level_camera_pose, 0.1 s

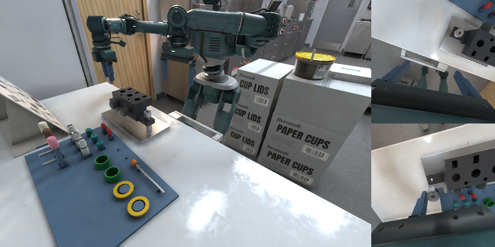R -334 308 810, 1 100 0, 74 0 -67, 28. L -25 264 689, 0 100 0, -82 0 57, 110. Base. Camera 498, 1 56 83, 100 -2 0
R417577453501600500574500433028 L494566422500600500418500557110 B500500500

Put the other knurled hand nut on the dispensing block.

R417578453501600500574500433000
